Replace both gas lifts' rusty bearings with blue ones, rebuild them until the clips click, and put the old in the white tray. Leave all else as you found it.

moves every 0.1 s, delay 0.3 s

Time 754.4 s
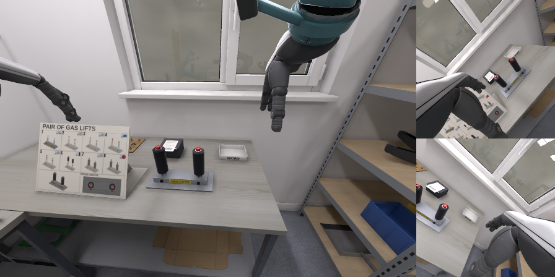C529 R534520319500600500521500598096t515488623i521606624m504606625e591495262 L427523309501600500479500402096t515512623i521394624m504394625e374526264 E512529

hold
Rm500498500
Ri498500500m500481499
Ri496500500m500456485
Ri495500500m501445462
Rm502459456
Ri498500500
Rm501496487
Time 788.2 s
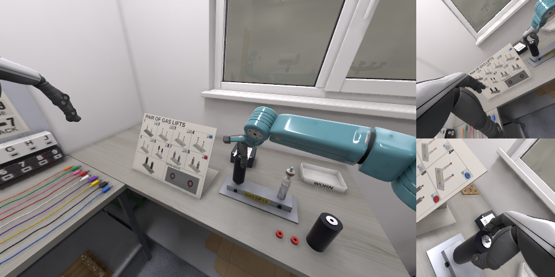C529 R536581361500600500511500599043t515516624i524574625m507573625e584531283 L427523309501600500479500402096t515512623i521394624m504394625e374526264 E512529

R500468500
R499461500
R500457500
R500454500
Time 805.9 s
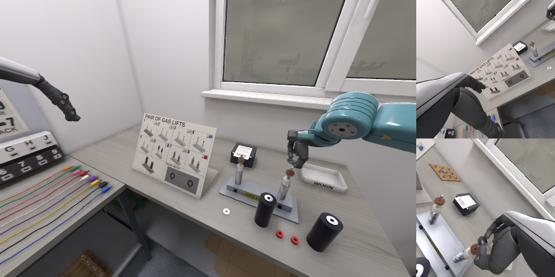C529 R570568340499600500523500597009t518529607i518562609m506543565e614523261 L426523309500600500479500402096t515512623i521394624m504394625e374526264 E512529

R461540487500509500500e474509523
R464545488500508500500e474515523
R466546489500507500500e473518522
R469548489500507501500
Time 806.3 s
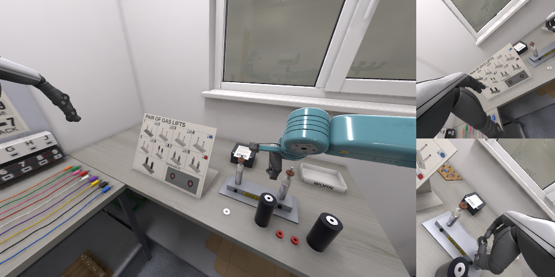C529 R551577334500600500535500594009t518529607i518562609m506544563e605521269 L426523309500600500479500402096t515512623i521394624m504394625e374526264 E512529

R473550492500507500500
R478552493500506500500
R484551494500504500500
R491546497
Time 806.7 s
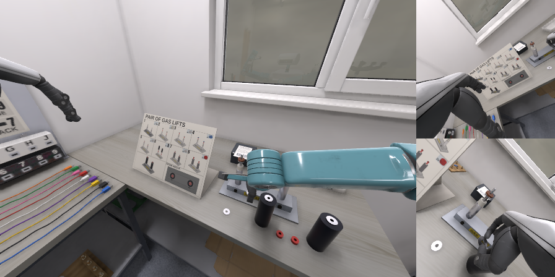C529 R537596330500600500545500589009t518529607i518562609m506544563e593528278 L426523309500600500479500402096t515512623i521394624m504394625e374526264 E512529

R496536499
R499526500
R500517500
R500510500
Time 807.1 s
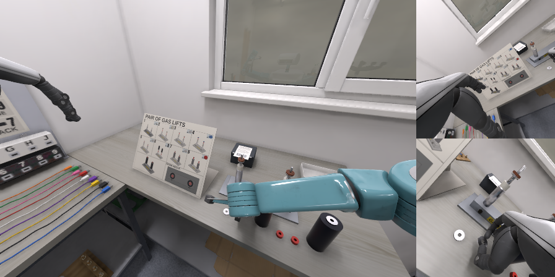C529 R532616328500600500549500587009t518529607i518562609m506544563e584541284 L427523309500600500479500402096t515512623i521394624m504394625e374526264 E512529

R500505500
hold
R501501500500501500500
hold
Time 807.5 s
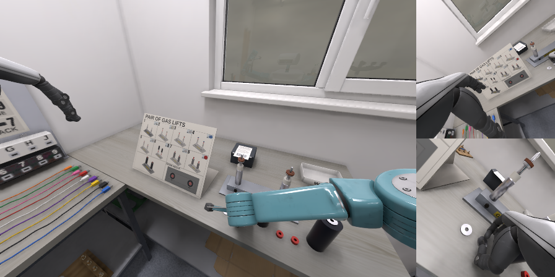C529 R531623328500600500549500587009t518529607i518562609m506544563e583546284 L427523309501600500479500402096t515512623i521394624m504394625e374526264 E512529

hold
R500502500t500505497i501493496m500501500
Rt500502499i500498499m500501500
Rt500499500i500501500m500499500
Rt500498500i500501500m500499500
R500499500t500497500i500502500
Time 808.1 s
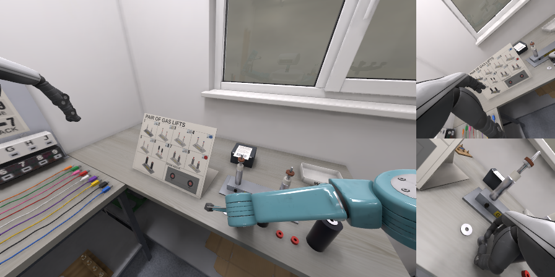C529 R531623328500600500550500587009t518529607i518562609m506545563e583546284 L427523309501600500479500402096t515512623i521394624m504394625e374526264 E512529

R500494500t500497500i500503500
R500484500t499494500i499507500m500500502
R500474500t499491501i499511499m500499506
R500463500t499494500i499508499m500500507
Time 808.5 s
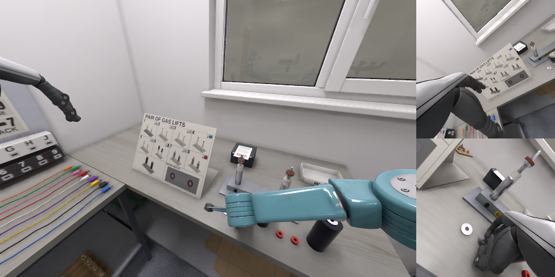C529 R531623328500600500550500587012t518527607i518564608m506544563e583546284 L426523309501600500479500402096t515512623i521394624m504394625e374526264 E512529

R501455499m500500506
R505452496500499500500i499501500m500500506
R508452494
R513454490500499500500m500500503
